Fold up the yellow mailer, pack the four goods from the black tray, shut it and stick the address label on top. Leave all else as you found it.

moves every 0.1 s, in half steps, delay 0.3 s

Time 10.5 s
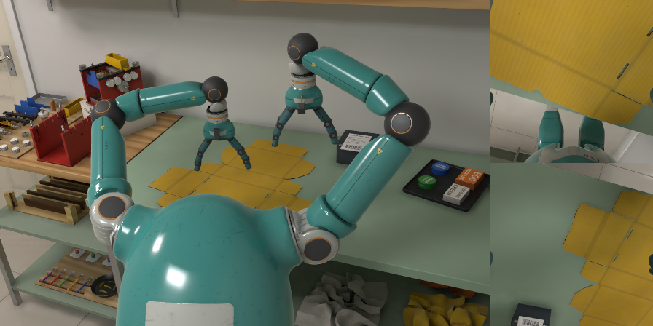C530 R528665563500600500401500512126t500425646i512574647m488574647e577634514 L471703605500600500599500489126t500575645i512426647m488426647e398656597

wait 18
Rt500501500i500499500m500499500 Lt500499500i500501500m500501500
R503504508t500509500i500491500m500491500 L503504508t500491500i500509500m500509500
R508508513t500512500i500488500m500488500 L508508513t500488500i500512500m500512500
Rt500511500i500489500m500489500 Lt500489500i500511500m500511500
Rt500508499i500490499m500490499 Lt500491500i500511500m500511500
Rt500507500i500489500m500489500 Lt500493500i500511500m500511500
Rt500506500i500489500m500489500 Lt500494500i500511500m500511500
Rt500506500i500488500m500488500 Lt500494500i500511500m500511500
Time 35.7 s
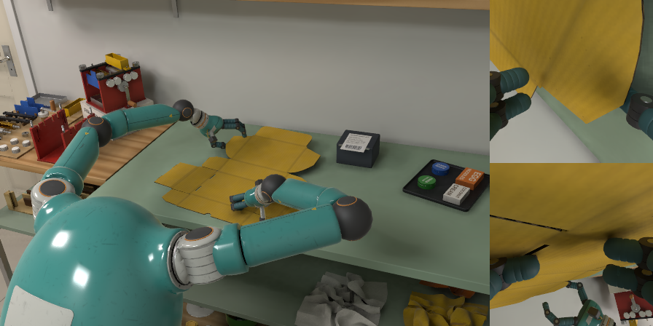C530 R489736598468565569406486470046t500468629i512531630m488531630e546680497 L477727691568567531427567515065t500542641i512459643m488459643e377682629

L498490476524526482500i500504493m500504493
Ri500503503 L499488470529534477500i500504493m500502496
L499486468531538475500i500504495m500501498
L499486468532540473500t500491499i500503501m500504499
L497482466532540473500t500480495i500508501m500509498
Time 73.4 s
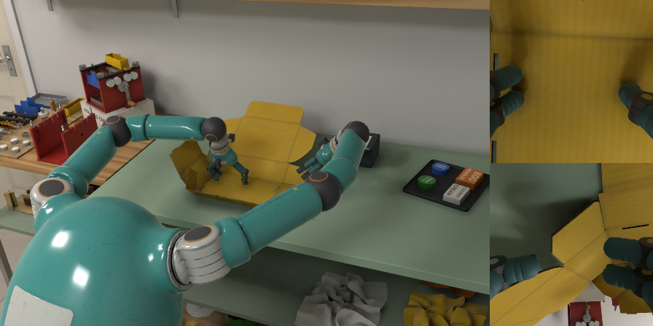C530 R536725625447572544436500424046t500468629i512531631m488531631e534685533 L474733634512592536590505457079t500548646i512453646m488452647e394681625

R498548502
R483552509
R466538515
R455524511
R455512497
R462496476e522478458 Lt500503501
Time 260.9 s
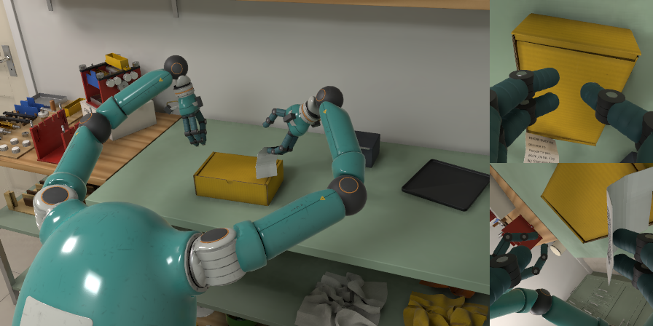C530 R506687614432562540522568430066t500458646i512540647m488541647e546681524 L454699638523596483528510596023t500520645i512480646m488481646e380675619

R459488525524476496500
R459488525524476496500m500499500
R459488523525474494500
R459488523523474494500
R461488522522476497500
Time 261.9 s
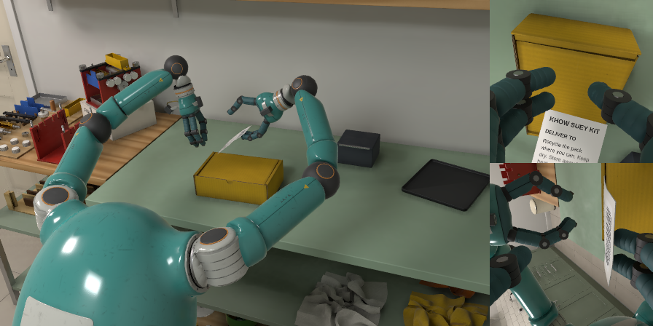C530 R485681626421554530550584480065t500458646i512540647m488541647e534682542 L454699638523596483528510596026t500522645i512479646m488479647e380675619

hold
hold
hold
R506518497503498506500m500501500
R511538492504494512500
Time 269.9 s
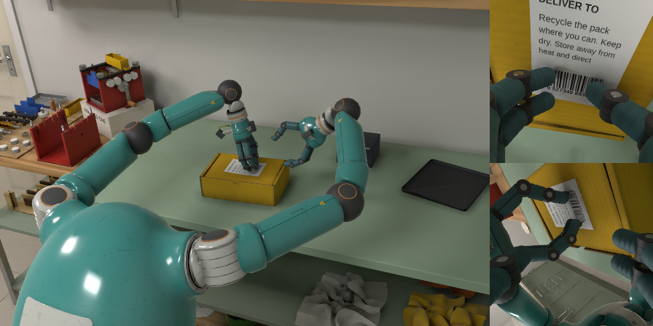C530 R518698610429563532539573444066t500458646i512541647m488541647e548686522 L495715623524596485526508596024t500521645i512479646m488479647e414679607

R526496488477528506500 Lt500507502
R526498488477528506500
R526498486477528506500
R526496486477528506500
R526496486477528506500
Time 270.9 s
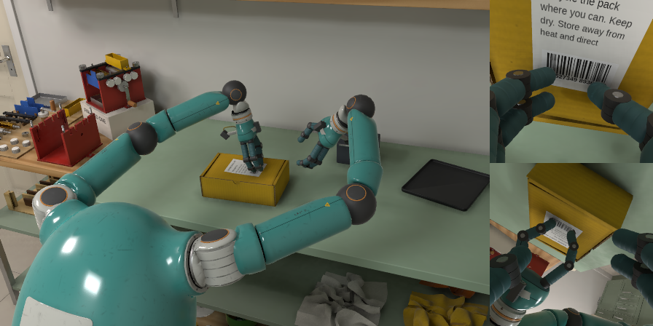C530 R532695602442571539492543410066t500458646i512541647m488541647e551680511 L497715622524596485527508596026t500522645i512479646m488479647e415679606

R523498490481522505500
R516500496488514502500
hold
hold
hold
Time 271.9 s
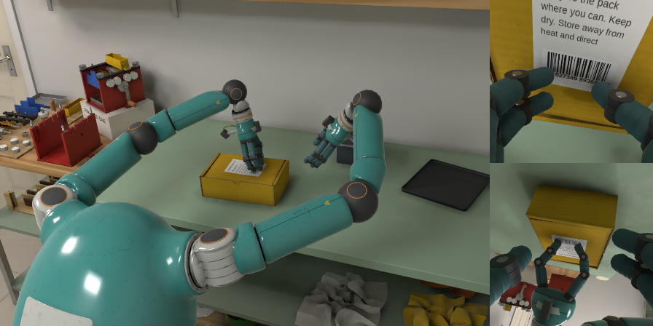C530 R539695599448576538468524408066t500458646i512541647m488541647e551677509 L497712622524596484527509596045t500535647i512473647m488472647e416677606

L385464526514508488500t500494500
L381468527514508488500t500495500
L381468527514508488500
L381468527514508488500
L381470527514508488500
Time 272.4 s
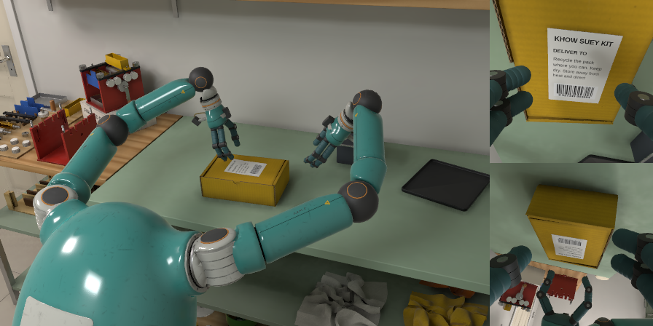C530 R538694598448576538468524408066t500458646i512541647m488541647e551677509 L471701628533594493533495594067t500543646i512459647m488460647e385676618

L383470528513508490500
L391472527513508490500
L412476520511508492500
L437484514507506495500
L469492507504502497500
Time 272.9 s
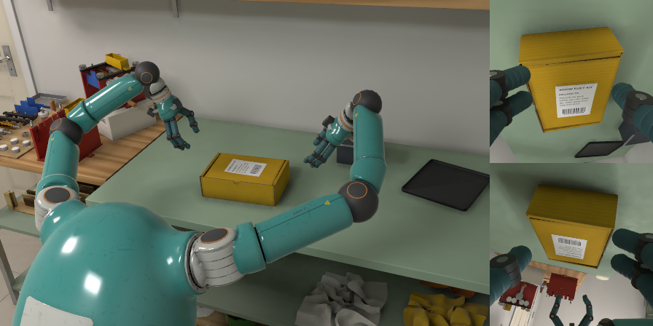C530 R538694598448576539468524408066t500458646i512541647m488541647e551677509 L440692636543590503538479590066t500542646i512459647m488460647e352677618

hold
hold
hold
hold
hold
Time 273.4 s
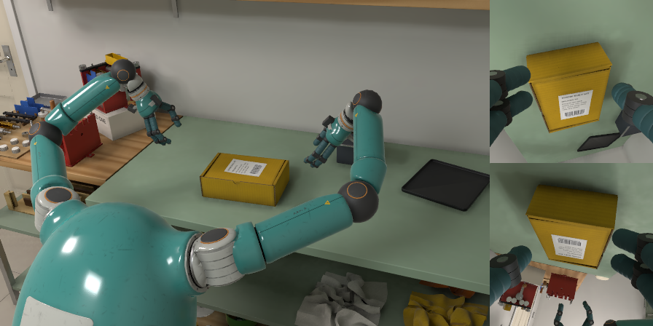C530 R538694598448576538468524408066t500458646i512541647m488541647e551677509 L431690638546589506539474588066t500542646i512459647m488460647e344677615

hold
hold
hold
hold
hold
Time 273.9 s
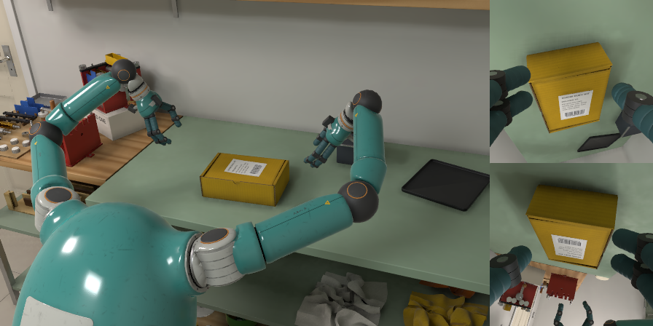C530 R538694598448576538468524408066t500458646i512541647m488541647e551677509 L431690638546589505539474588066t500542646i512459647m488460647e344677615

hold
hold
hold
hold
hold
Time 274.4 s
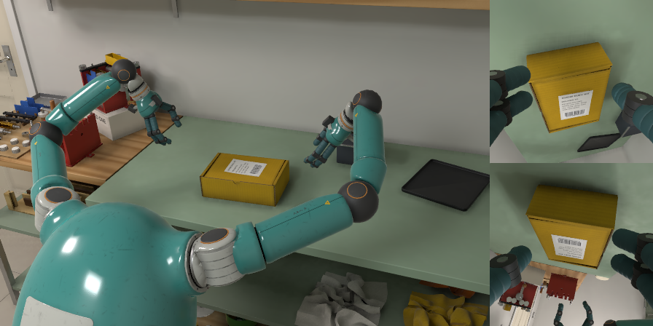C530 R538694598448576538468524408066t500458646i512541647m488541647e551677509 L431690638546589505539474588066t500542646i512459647m488460647e344677615

done
